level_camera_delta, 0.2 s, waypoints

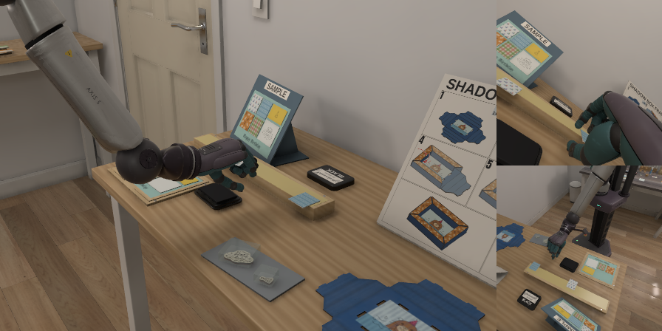R -14 464 923, 51 81 31, 66 -59 46, 10, tips 15 29 124, 15 65 125, 6 43 74, -10 40 66, -21 39 59. Base. Camera 533, -1 43 90, 100 2 0

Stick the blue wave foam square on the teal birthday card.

R552503462512497485501t500501500i500500500m500500500r500500500l500500500 B500500500
